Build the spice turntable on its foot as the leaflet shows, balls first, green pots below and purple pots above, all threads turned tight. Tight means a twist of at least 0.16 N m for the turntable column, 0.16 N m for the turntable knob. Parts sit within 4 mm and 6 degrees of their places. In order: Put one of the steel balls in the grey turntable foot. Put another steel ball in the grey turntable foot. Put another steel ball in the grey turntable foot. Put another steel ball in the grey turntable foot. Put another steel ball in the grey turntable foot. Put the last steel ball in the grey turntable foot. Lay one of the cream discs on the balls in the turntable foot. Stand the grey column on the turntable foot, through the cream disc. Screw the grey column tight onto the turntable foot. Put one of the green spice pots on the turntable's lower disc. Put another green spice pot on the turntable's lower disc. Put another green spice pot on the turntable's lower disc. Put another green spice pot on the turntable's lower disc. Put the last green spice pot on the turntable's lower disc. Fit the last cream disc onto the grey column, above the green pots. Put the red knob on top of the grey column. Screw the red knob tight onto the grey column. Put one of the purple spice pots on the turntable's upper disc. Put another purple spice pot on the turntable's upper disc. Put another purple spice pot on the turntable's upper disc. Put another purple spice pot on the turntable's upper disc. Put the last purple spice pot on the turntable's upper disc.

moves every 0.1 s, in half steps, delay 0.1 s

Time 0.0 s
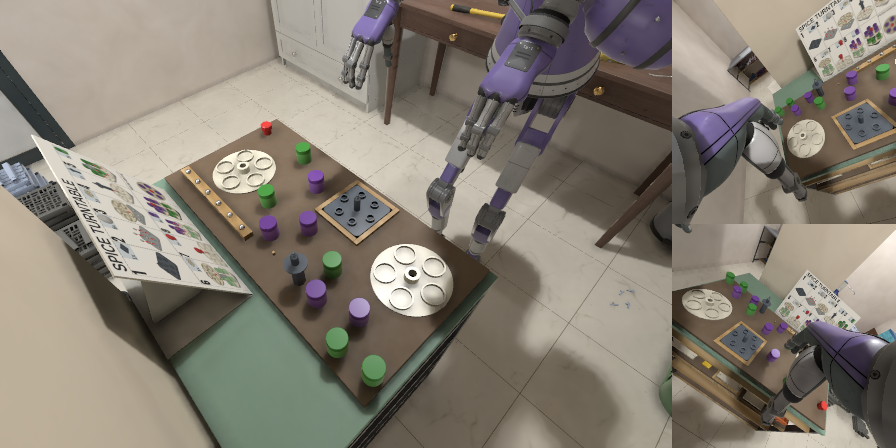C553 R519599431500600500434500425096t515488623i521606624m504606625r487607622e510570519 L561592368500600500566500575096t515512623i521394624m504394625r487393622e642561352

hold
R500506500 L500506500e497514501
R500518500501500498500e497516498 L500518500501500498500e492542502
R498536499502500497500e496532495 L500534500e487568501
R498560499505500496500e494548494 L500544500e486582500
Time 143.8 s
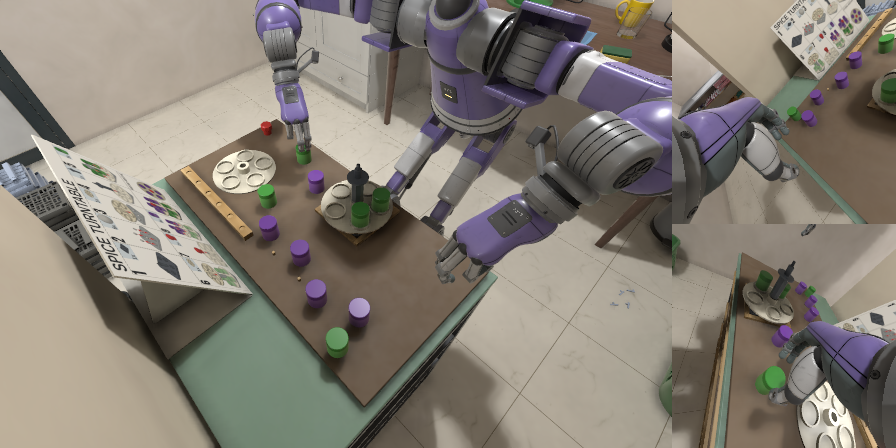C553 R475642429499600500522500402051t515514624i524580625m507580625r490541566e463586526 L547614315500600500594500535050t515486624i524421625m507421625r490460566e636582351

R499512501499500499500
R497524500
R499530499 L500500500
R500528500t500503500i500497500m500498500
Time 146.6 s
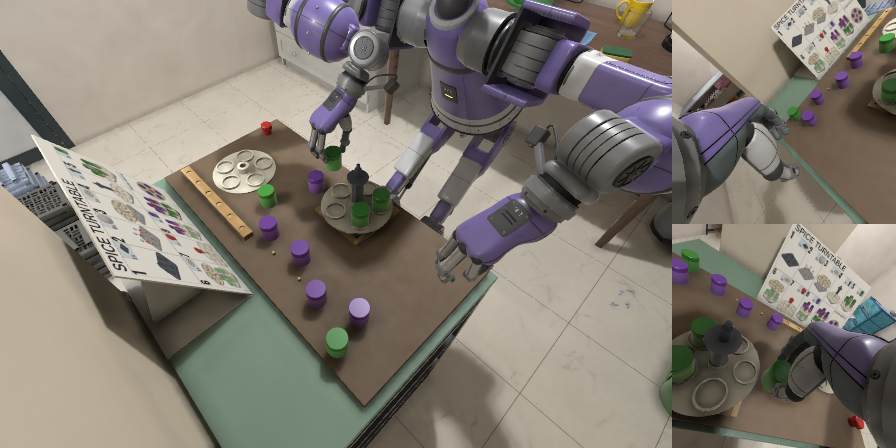C553 R497631401501600499412500453034t515522624i523571626m506571625r490542556e461570466 L547614315500600500594500535050t515486624i524421625m507421625r490460566e636581351

R568504471500568500500e588456385
R564510475500562500500e583474405
R556518478501552499500e569496425
R542526484501536499500
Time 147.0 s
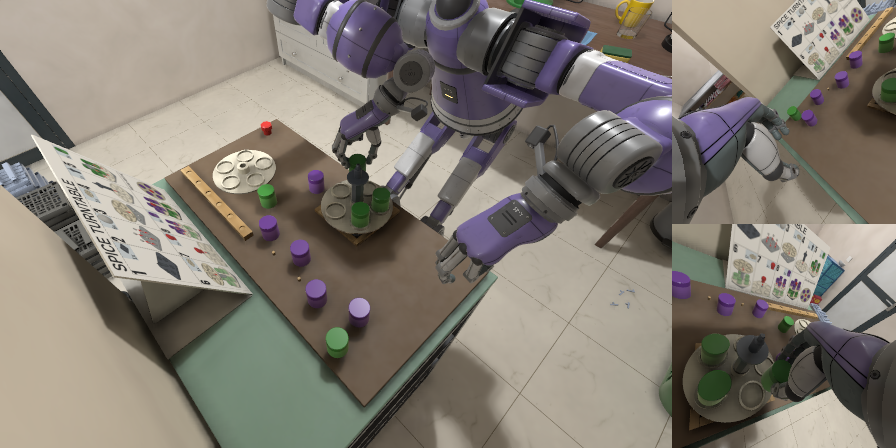C553 R511633395500600499400500499034t515522624i523571626m506571625r490542556e478563442 L547614315500600500594500535050t515486624i524421625m507421625r490460566e636582351

R522528491500520500500
R510520495500510500500
hold
hold
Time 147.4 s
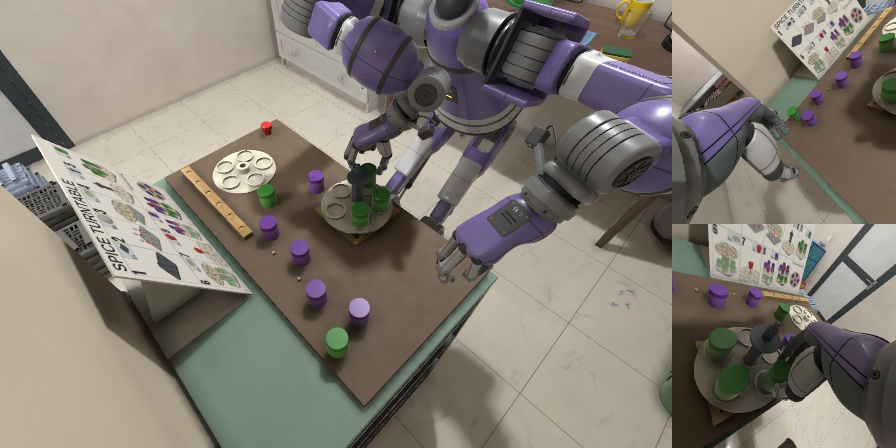C553 R515637394500600500401500513034t515522624i523571626m506571625r490542556e485566433 L547614315500600500594500535050t515486624i524421625m507421625r490460566e636582351

hold
R501510501494500503500
R503518500492500506500e497520494
R503520500e496530493
R500516500e493530496
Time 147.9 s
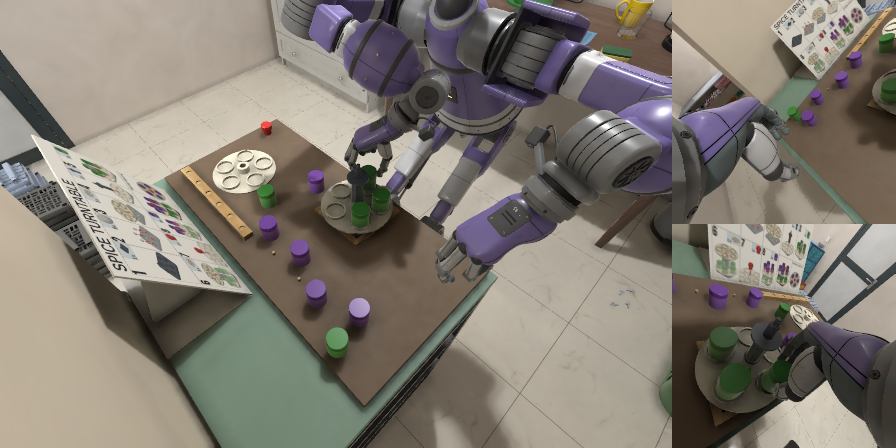C553 R516639394498600497401499513034t515522624i523571626m506571625r490542556e486567432 L547614315500600500594500535050t515486624i524421625m507421625r490460566e636582351

R500512500e494524497
R500508500e493524499
R500506500e497522497
R500504500t500508499i499494499m501497499r500501500e496518499
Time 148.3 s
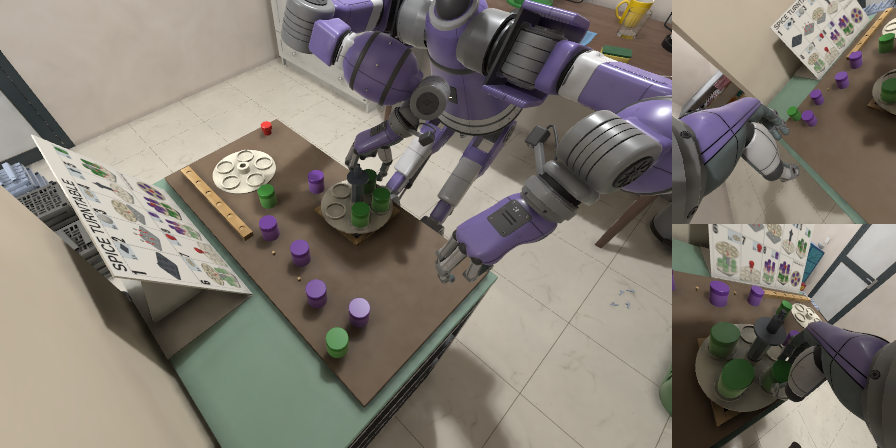C553 R516642394498600496401498513034t515522624i523571626m506571625r490542556e484573432 L547614315500600500594500535050t515486624i524421625m507421625r490460566e636582351

Rt500503500i500498500m500499500r500501500e497512500
Rt500499500i500501500m500501500r500499500
Ri500502500m499502500r500499500
Rt500499500i500502500m500502500
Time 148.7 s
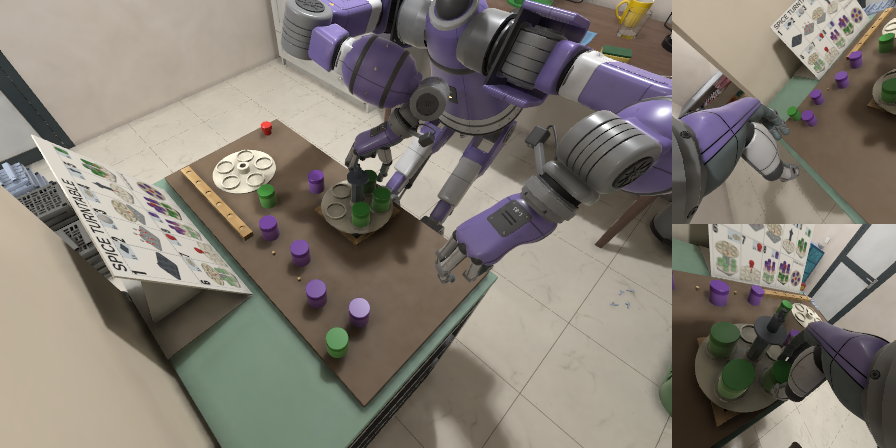C553 R516642394498600496401498513036t515521625i524571626m506571625r490543556e483576432 L547614315500600500594500535050t515486624i524421625m507421625r490460566e636582351

Rt500498500i500503500m500503500
Rt500496500i500505500m500504500r500500502
Rm500504500r500499505
Rr500498506
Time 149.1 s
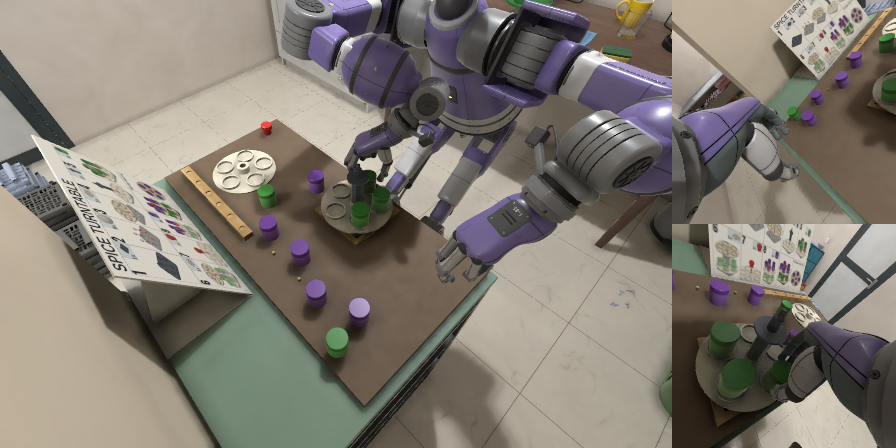C553 R516643394498600496401498513041t514518624i524575626m506575625r490542556e483576432 L547614315500600500594500535050t515486624i524421625m507421625r490460566e636582351

Rr500498506
Rr500499505
R500500500500502500500r500500504
R500484500e503478503
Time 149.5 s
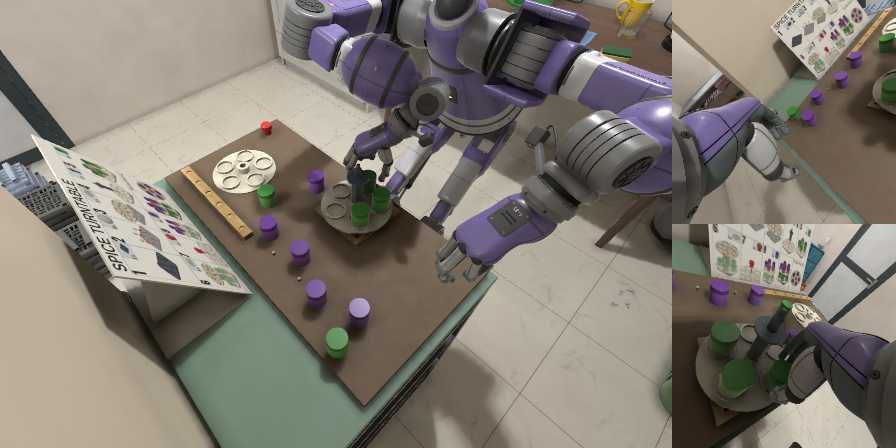C553 R516643394498600496401498513046t514516624i523578626m506577625r490540563e484576432 L547614315500600500594500535050t515486624i524421625m507421625r490460566e636582351

R497462500500498500500e506452508
R479444499500488500500r500500501e497428527
R456440497501476501500t500499500m500501500e482420549
R433450495501466501500t500498500i500502500m500503500e460442567
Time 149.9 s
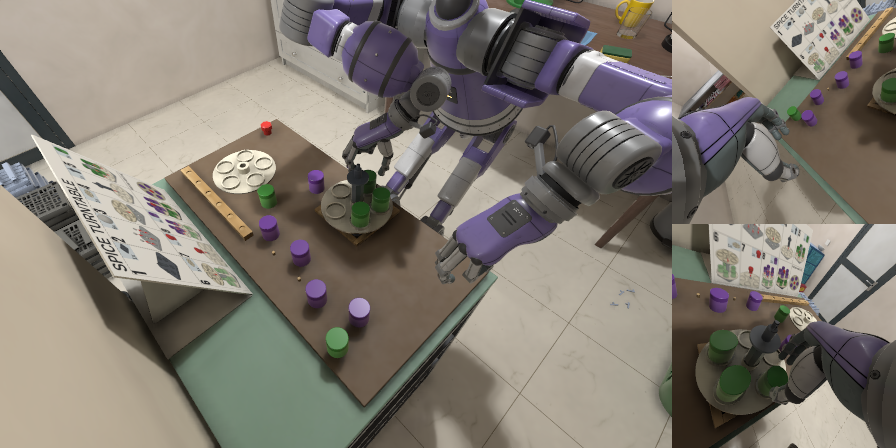C553 R514636393498600496401498511046t515516624i523578626m506577625r490540566e484567434 L547614315500600500594500535050t515486624i524421625m507421625r490460566e636582351

R423474497503464500500e449476570
R418488497503462500500
R419496496503462500500
R422498496501462501500
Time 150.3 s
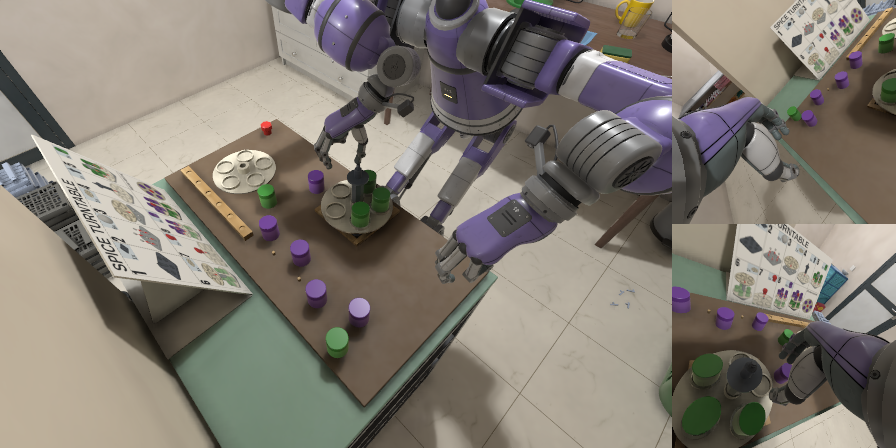C553 R499629393498600497401498485050t514514624i524579626m506580625r490540566e474559448 L547614315500600500594500535050t515486624i524421625m507421625r490460566e636582351

R425500496501462501500
R425500496501462501500
R422500496500462500500e467512573
R422502496501462499500e473512570
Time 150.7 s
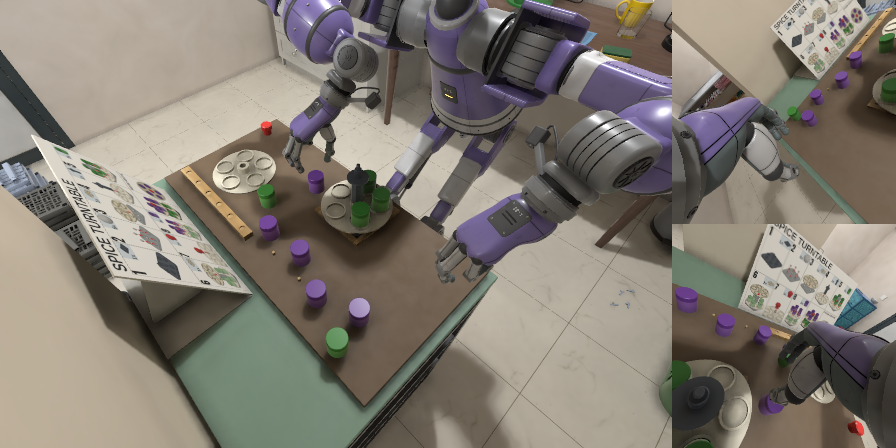C553 R483629392498600498409498458050t514514624i524580626m506580625r490540566e465562464 L547614315500600500594500535050t515486624i524421625m507421625r490460566e636582351

R419502496501462499500e477516566
R419508496500462500500
R419516496500462500500
R432532497500468500500
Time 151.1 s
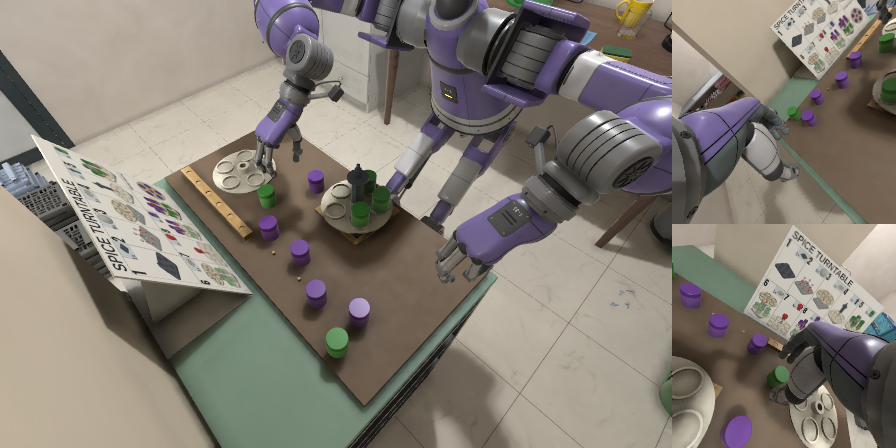C553 R466629391500600499425499434050t514514624i523580626m506580625r490540566e460565477 L547614315500600500594500535050t515486624i524421625m507421625r490460566e636582351

R448550498500474500500
R472554498500484500500
R487550499e496520499
R499530499e498510496
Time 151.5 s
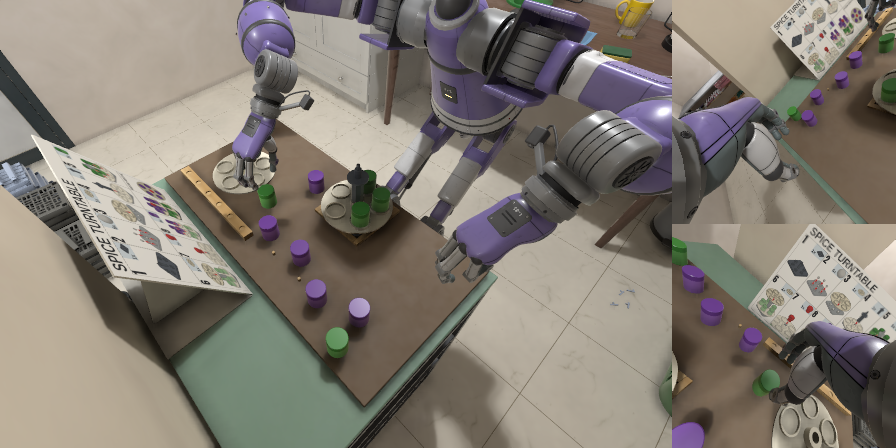C553 R455638390500600500439500421050t514514624i524580626m506580625r490540566e457573483 L547614315500600500594500535050t515486624i524421625m507421625r490460566e636582351

R500514500
hold
hold
R501512501500498500500
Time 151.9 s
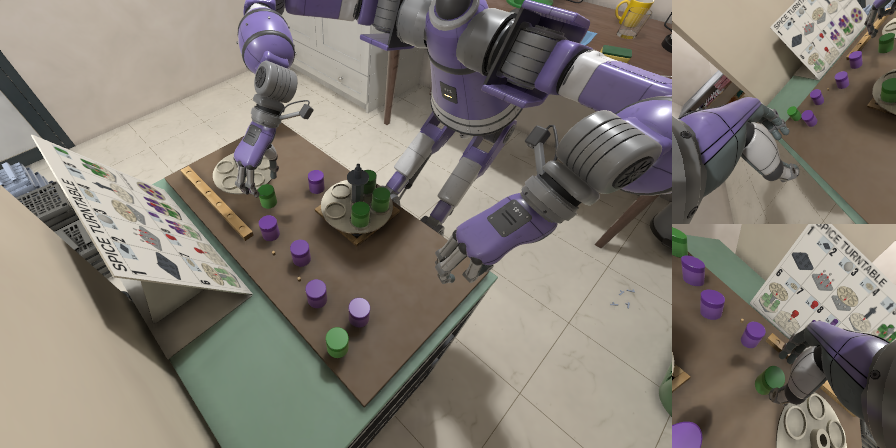C553 R454642390500600500439500421050t514514624i524580626m506580625r490540566e457574482 L547614315500600500594500535050t515486624i524421625m507421625r490460566e636582351

R503524500
R500530500
R500526500t501503500i500497500m500497500
R500520500t501506500i500495500m500495500
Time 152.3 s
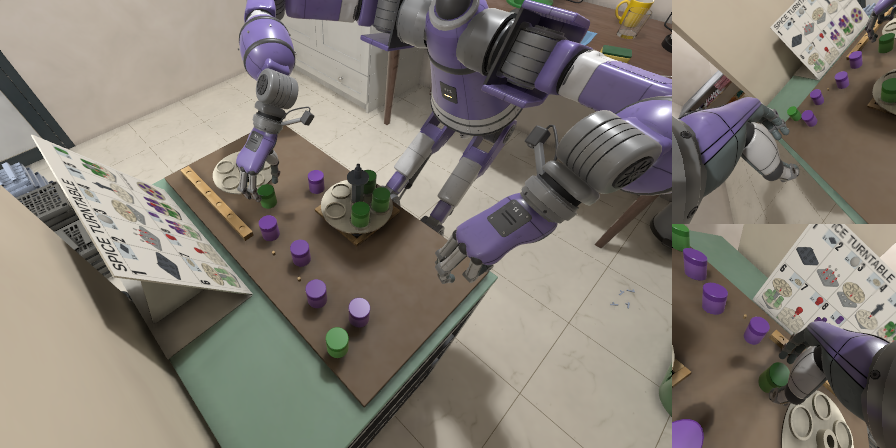C553 R454647390500600500440500420050t514514624i524580626m506580625r490540566e456577482 L547614315500600500594500535050t515486624i524421625m507421625r490460566e636582351

R500514500i500495500
R500506500t500505500i500494500m500495500
Rt500504500i500494500m501495500
Rt500504500i500494500m501495500
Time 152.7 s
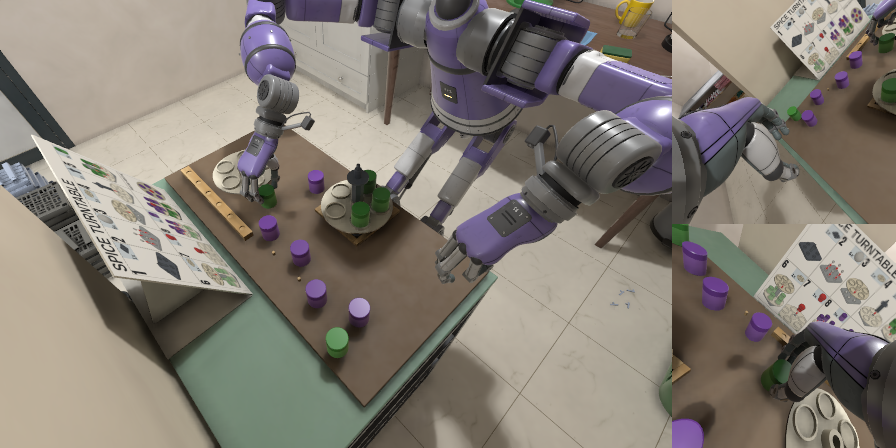C553 R454649390500600500440500420038t515520624i524573626m506574625r490540566e456578481 L547614315500600500594500535050t515486624i524421625m507421625r490460566e636582351

Rt500499500i500499500m500495500
Rt500502499i500497499m500499499
Rt500507499i500496499m500498499r500500499
R500496500t501511498i500495499m500498499r500500497
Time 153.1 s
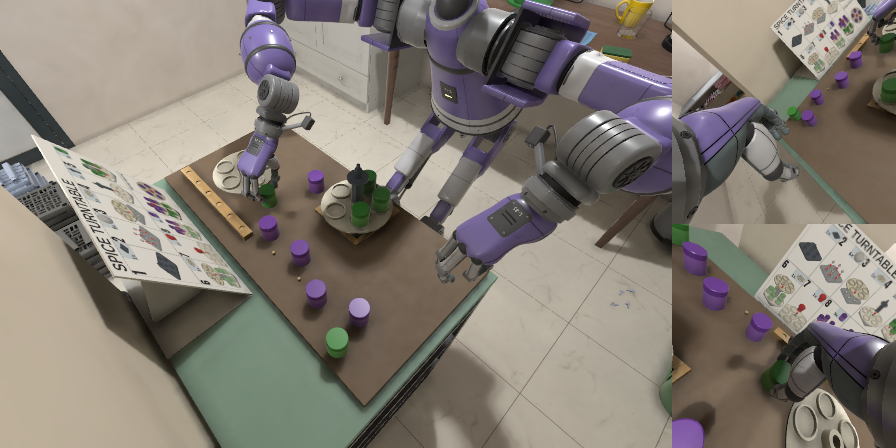C553 R455649390500600500440500420036t515520624i524571626m506571625r490540566e456578481 L547614315500600500594500535050t515486624i524421625m507421625r490460566e636582351

R501480499
R506460500i499495499m500496499r500500497e504474501
R518438501i499494499r500500497
R535426503
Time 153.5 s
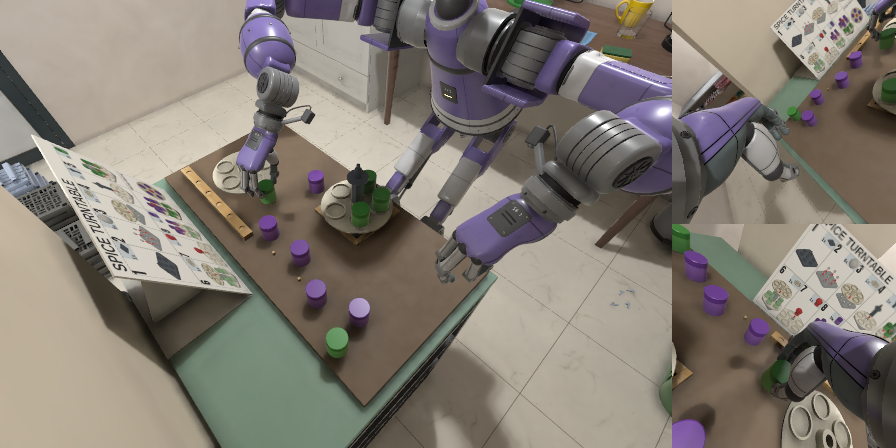C553 R455644390500600500439500420034t515522624i524571626m506571625r490540563e457576482 L547614315500600500594500535050t515486624i524421625m507421625r490460566e636582351

R560436503r500500497
R582454503t501510499r500501497e511464485
R596476502t501511498i499493499m500495499e513472468
R605490502t501512498r500501497e514476458
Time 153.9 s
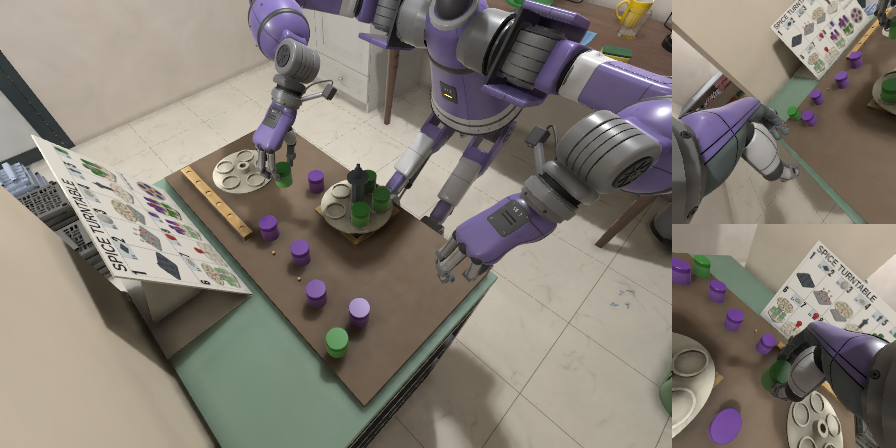C553 R469632391500600499439499420034t515522624i524570626m507571625r490541559e458568481 L547614315500600500594500535050t515486624i524421625m507421625r490460566e636582351

R601502503501502499500r500501498
R598506504i499493498r500501498
R584514504
R569518502
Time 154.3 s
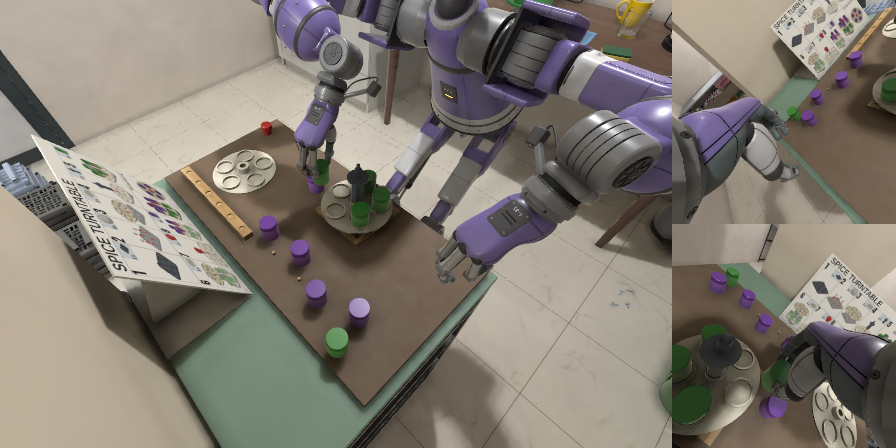C553 R490632391500600500439500421034t515522624i524570626m507571625r490542556e461565472 L547614315500600500594500535050t515486624i524421625m507421625r490460566e636581351

R548526501e513504460
R528528502e509506473
R513520501
hold
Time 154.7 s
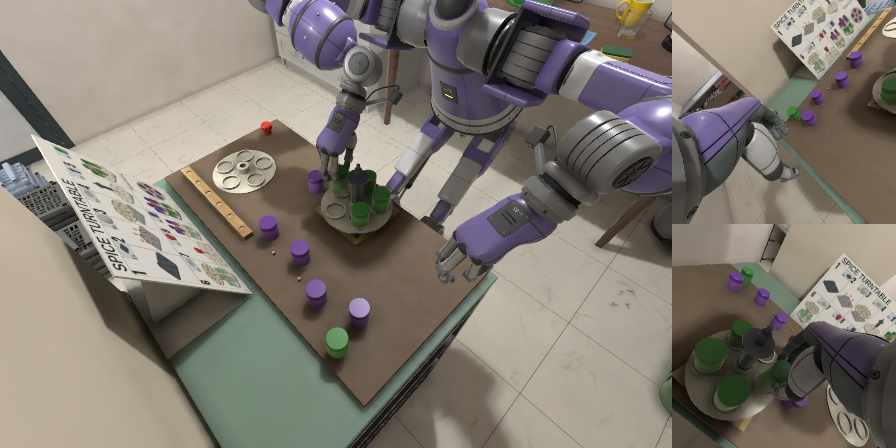C553 R499637392500600500439500421034t515522624i524570625m507571625r490542556e464565463 L547614315500600500594500535050t515486624i524421625m507421625r490460566e636582351

hold
hold
R497508500t502512498r500501500
R497516500
R500520500
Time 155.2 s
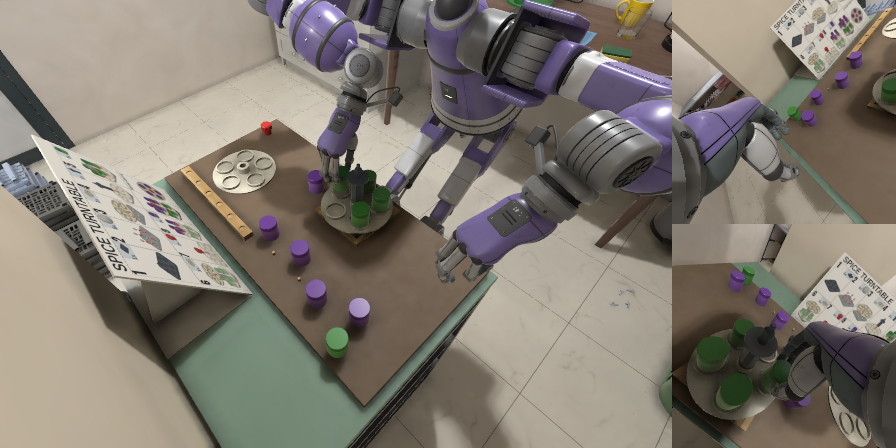C553 R500638392500600500439500421034t515522624i524570625m507571625r490542556e464566463 L547614315500600500594500535050t515486624i524421625m507421625r490460566e636582351

R500518500
R500514500
R500508500
R500504500
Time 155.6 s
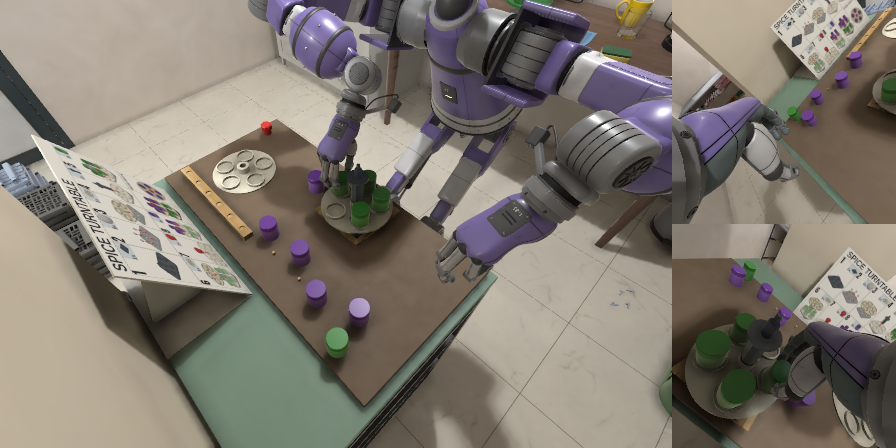C553 R499642392500600500439500421034t515522624i524570625m507571625r490543556e463569462 L547614315500600500594500535050t515486624i524421625m507421625r490460566e636582351

R500504500t501509498i499495499m500496499
R500502500t500503500i500498500m500499500
Rt500499500i500501500m500501500
Rt500499500i500501500m500502500
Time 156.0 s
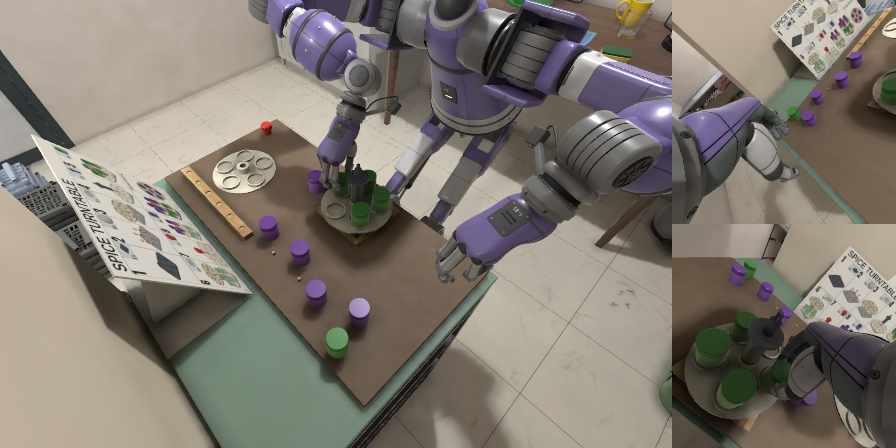C553 R499643392500600500439500421034t515521624i524570626m507571625r490543556e463570462 L547614315500600500594500535050t515486624i524421625m507421625r490460566e636582351

Rt500498500i500502500m500502500
Rt500498500i500502500m500503500
Rt500495500i500506500m500505500r500499501
Rt500497500r500499505
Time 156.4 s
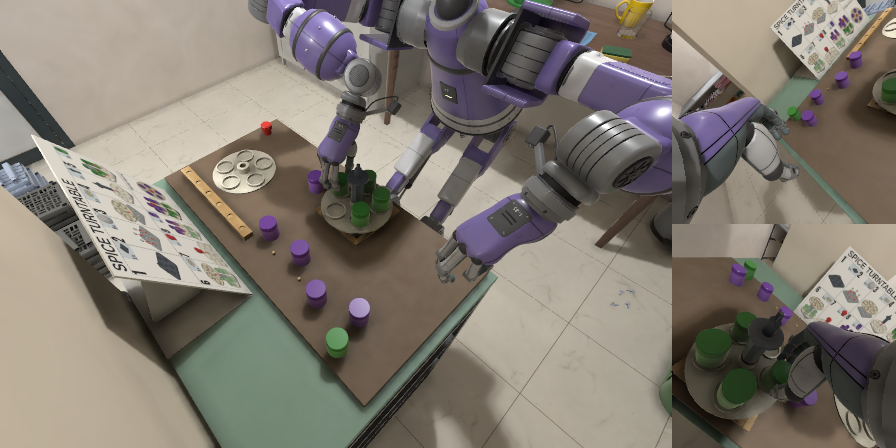C553 R499643392500600500439500421039t515519625i524573626m507573626r490543556e463570462 L547614315500600500594500535050t515486624i524421625m507421625r490460566e636582351

Rr500499505
Ri499501500r500499505 Li500499500m500499500
Rr500499505 L487508496500502500500
R500500500500502503500r500499504 L470518491500504500500
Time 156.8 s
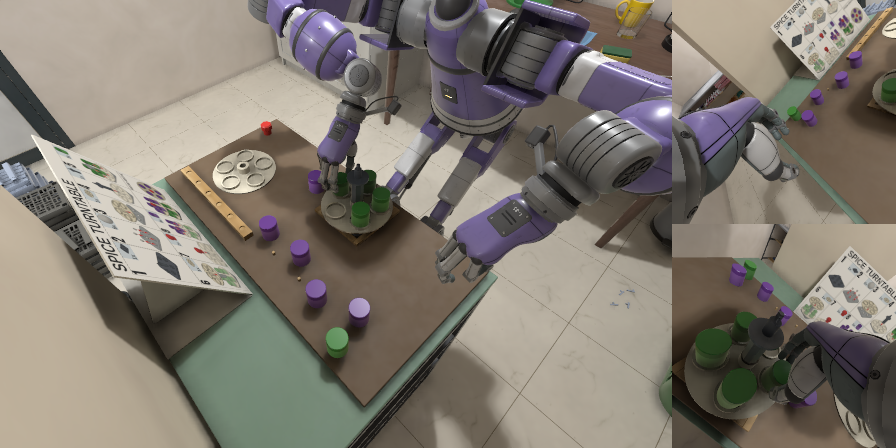C553 R499642392500600500439500421047t515516625i524578626m507577626r490542561e463570462 L547614315500600500594500535050t515486624i524421625m507421625r490460566e636582351

R500484500r500499503 L449530485500506500500
R500460500500500500500 L431540480500508500500
R494434503500498500500e502458527 L420544477499510501500e428492474
R490416507500496500500i500501500m500501500e504446539 L416548476499510501500e423494475
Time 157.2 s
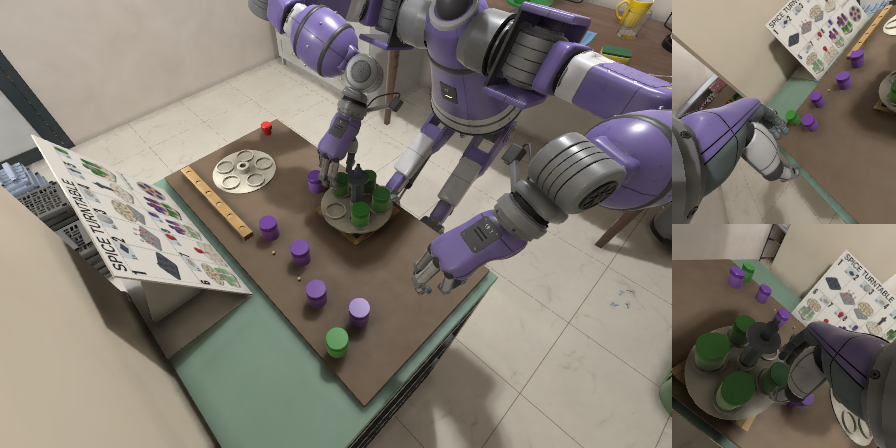C553 R499639392499600500438500421047t515516625i523578626m507578626r490540565e463567462 L537620312501600500595499531051t515486624i524420625m507420625r490460566e627581348

R478406515500494500500t500498500i500502500m500502500e501448558 L414548475499512501500
R464408524501492499500e490472575 L414548475499512501500
R443430537501492499500t500499500e478508589 L414548475499512501500
R424454549500492500500 L414548475500512500500
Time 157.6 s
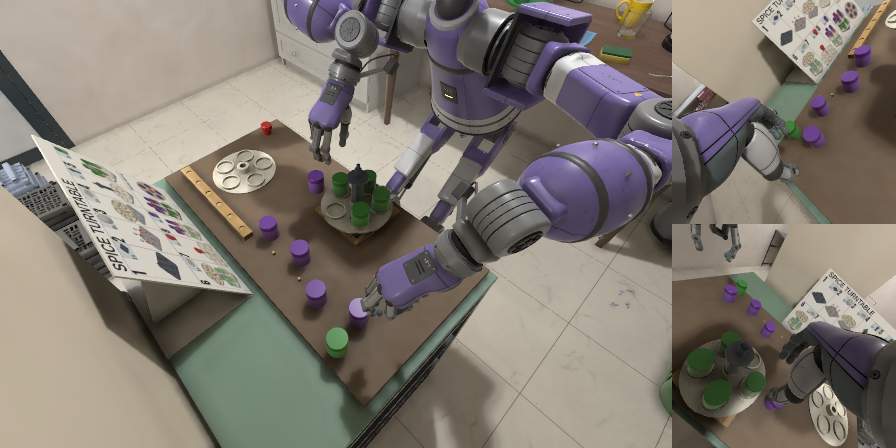C553 R495620395499600500442500419049t515515625i523579626m507579626r490540566e463558474 L519630306500600500597500523051t515486624i524420625m507420625r490460566e609581343

R413478558500492500500 L421544479499510501500
R410492561500492500500 L431538483499508501500
R412500560500492500500 L449530485
R412500560500490500500e505536597 L458524486499504501500
